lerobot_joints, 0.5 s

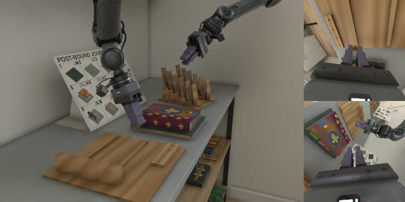R joints 5 75 -44 130 -22 0 133, 337 -145 1061, 30 79 -54, 16 52 84, 13. L joints 74 22 -113 77 -71 11 32, 394 156 905, -39 -1 -92, 85 -40 -35, 17. Torso joints 663. Base. Camera 23 872 1220, 39 -87 -29, -91 -41 -1
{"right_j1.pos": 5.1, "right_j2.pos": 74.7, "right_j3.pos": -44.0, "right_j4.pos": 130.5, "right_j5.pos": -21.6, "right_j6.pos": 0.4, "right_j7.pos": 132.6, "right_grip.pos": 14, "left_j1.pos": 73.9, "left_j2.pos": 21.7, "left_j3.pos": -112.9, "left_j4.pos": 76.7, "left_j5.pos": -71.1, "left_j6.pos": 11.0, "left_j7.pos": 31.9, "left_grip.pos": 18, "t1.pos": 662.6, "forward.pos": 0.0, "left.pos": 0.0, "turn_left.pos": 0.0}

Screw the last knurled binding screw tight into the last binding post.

{"right_j1.pos": 5.0, "right_j2.pos": 74.7, "right_j3.pos": -44.0, "right_j4.pos": 130.5, "right_j5.pos": -21.6, "right_j6.pos": 0.4, "right_j7.pos": 132.6, "right_grip.pos": 14, "left_j1.pos": 73.3, "left_j2.pos": 13.6, "left_j3.pos": -105.2, "left_j4.pos": 79.7, "left_j5.pos": -70.6, "left_j6.pos": -5.9, "left_j7.pos": 90.3, "left_grip.pos": 11, "t1.pos": 662.2, "forward.pos": -0.1, "left.pos": -0.1, "turn_left.pos": 0.0}
